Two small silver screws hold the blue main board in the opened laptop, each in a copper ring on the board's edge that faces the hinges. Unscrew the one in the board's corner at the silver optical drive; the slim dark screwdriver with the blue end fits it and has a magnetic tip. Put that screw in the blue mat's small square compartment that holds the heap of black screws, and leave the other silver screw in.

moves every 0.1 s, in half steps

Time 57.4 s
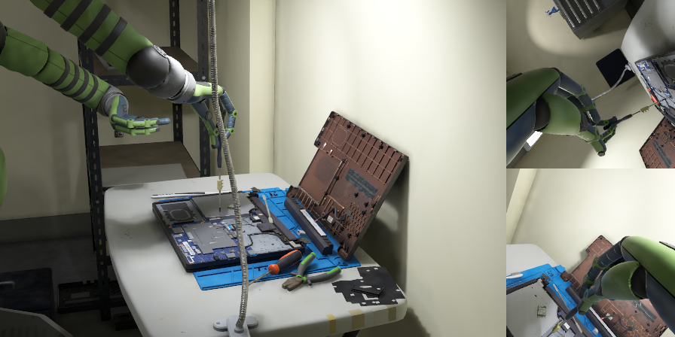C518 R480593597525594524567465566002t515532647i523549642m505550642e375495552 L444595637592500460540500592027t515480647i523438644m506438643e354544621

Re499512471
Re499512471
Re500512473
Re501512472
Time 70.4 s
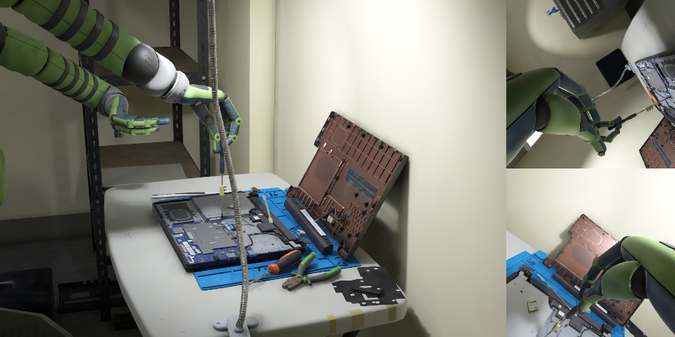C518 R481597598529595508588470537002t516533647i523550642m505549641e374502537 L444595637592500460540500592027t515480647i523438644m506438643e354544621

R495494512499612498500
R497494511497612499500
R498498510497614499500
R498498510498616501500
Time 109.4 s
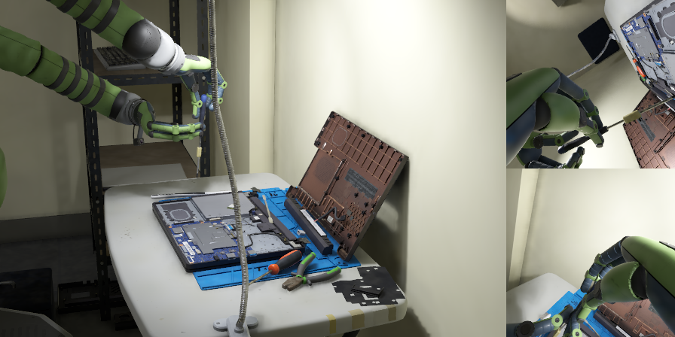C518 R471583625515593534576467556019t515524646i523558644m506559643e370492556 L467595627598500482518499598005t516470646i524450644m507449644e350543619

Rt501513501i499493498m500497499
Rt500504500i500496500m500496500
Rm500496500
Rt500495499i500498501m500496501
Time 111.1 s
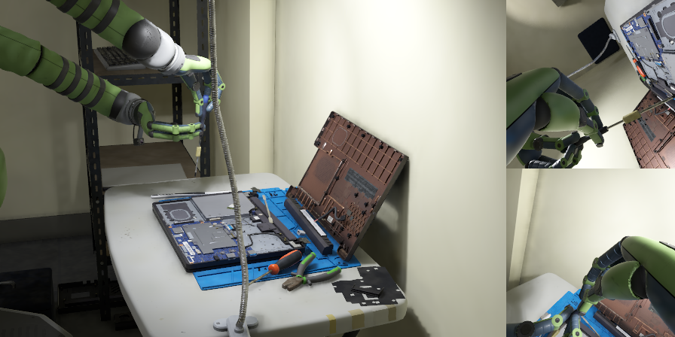C518 R471583625515593534576467556003t516531646i523545640m505552642e370492556 L467595627598500482518499598005t516469646i524450644m507449644e350543619

Ri499495497m500490494
Rt501517498i498493496
hold
hold
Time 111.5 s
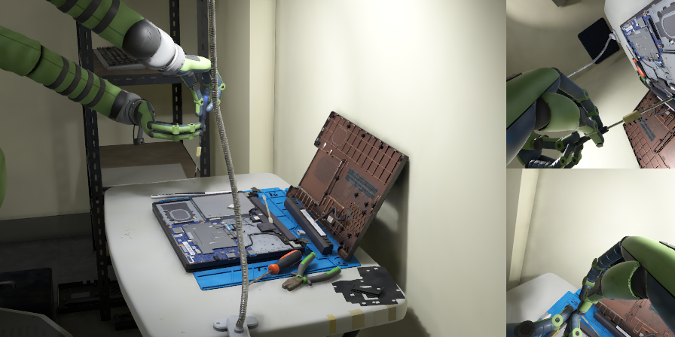C518 R470583625515593534576467556002t516532646i522544640m505552642e370492556 L467595627598500482518499598005t516469646i524450644m507449644e350543619

hold
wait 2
Rt501508499i499496498m500495497
Rt500499500i500499500m500499500
Ri500501500m500501500
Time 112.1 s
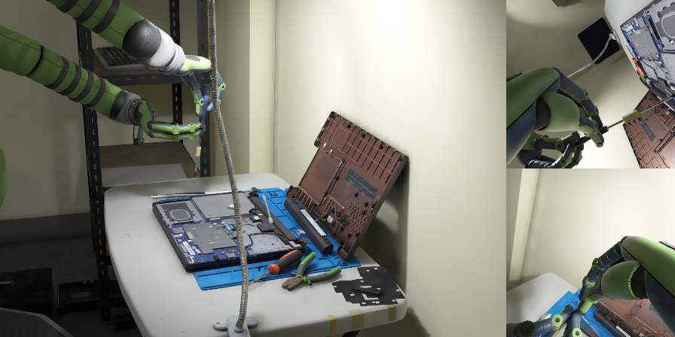C518 R471583625515593534576467556003t516531646i523545640m505554643e370492556 L467595627598500482518499598005t516469646i524450644m507449644e350543619

Rt500498500i500502500m500501500
Rt500498500i500503500m500502499
Rt500497500i500503500m500502499
Rt500489500i501512502m500509500
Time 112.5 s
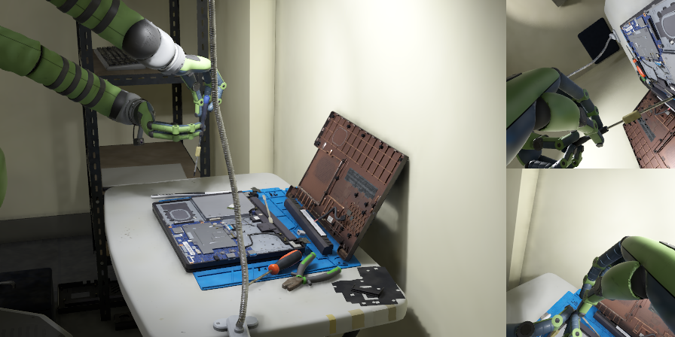C518 R471583625515593534576467556008t515529646i523548640m505556642e370492556 L467595627598500482518499598004t516469646i524450644m507449644e350543619

Rt500490500i501514503m501509501
Rt499493500i500510503m501505501
Rm500499501
Ri500501501
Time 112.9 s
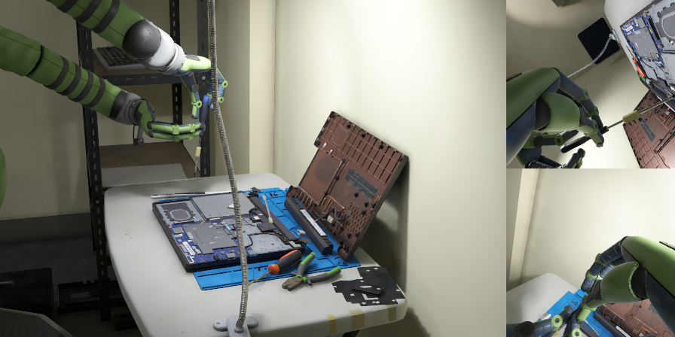C518 R471583625515593534576467556027t515520647i523561644m506563644e370492556 L467595627598500482518499598004t516469646i524450644m507449644e350543619

Ri500501500m500498500
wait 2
R499498498504500503500
R503500496510500506500
R505500493514502509500
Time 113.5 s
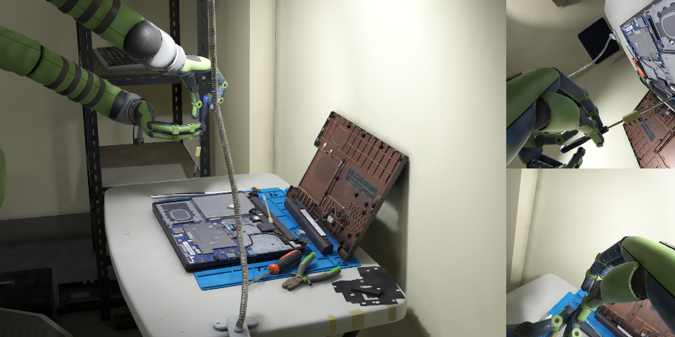C518 R471583624514592536577467555027t515520647i523562643m506562644e371492555 L467595627598500482518499598004t516469646i524450644m507449644e350543619

R505500493514502509500
R502498495510500506500
R499498498
hold
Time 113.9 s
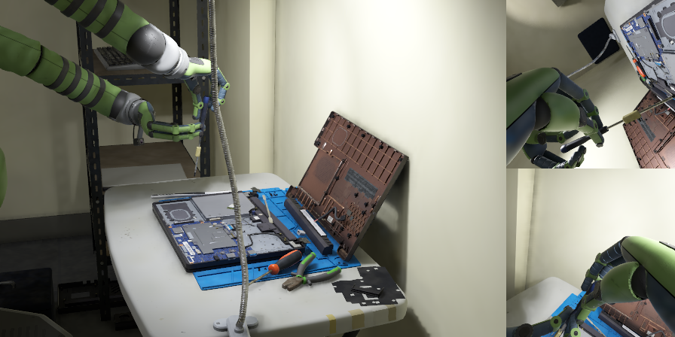C518 R471583624510590541578467553027t515520647i523562643m506562644e372493555 L467595627598500482518499598004t516469646i524450644m507449644e350543619

hold
hold
Ri500492501m500491500
hold
Ri500493500
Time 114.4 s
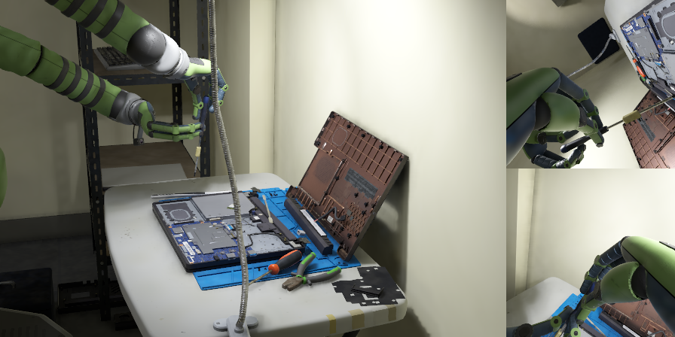C518 R471583624510590542578467553021t515520647i523556645m506555644e372493555 L467595627598500482518499598004t516469646i524450644m507449644e350543619

hold
hold
hold
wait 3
Rt502512499
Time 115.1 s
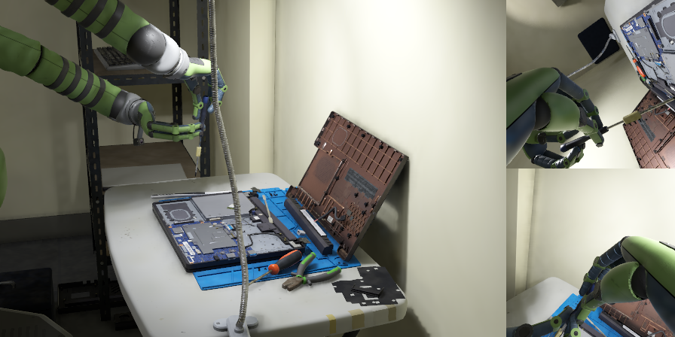C518 R471583624510590542578467553018t515521647i523554644m506553644e372493555 L467595627598500482518499598004t516469646i524450644m507449644e350543619

hold
hold
Rt501506500i499498499
Rt501505500i499496498
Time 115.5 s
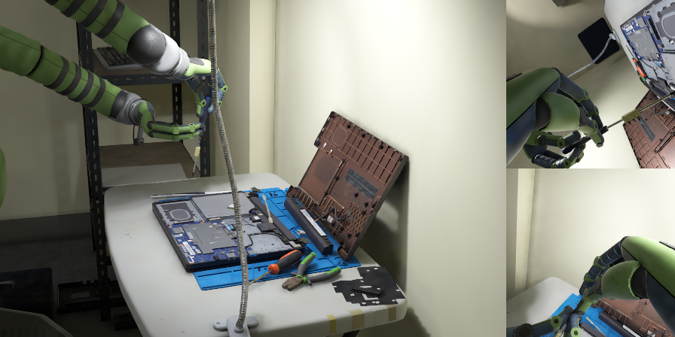C518 R471584624510590542578467553008t517531646i523555645m506553644e372493555 L467595627598500482518499598004t516469646i524450644m507449644e350543619

Rt501506499i499494497
Ri499493497
Ri499492496m500499499
Rt500504500i498491497m500498499
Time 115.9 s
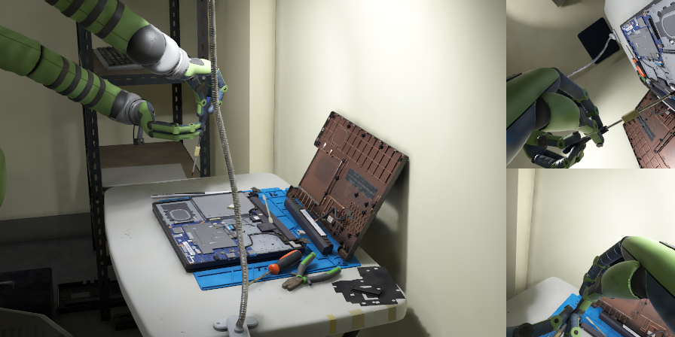C518 R471584624510590542578467553006t517533646i524553643m506554644e372493555 L467595627598500482518499598004t516469646i524450644m507449644e350543619

hold
hold
Rt502516499i497485493m499486492
hold
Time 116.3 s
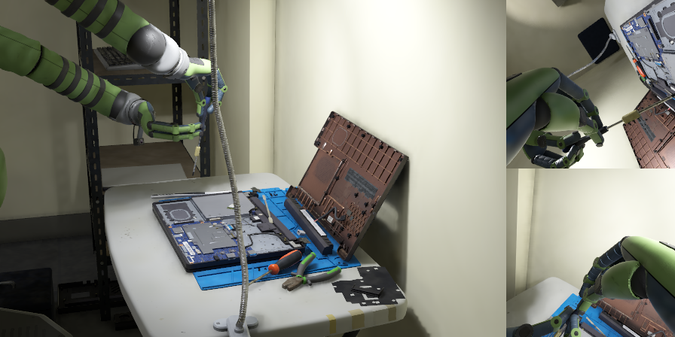C518 R471583624510590542578467553003t517532646i523550643m505550642e372493555 L467595627598500482518499598004t516469646i524450644m507449644e350543619

Ri498487494
Ri498488494m501493496
Rt501515499m501495497
Rt500515499
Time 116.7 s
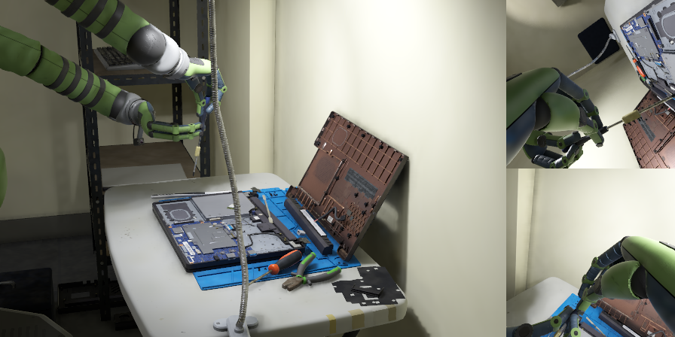C518 R471584624510590542578467553002t518532646i524549643m506549641e372493555 L467595627598500482518499598004t516469646i524450644m507449644e350543619

hold
hold
hold
Lt501495500i499503499m500502499
Lt501500500i500501500m500501500
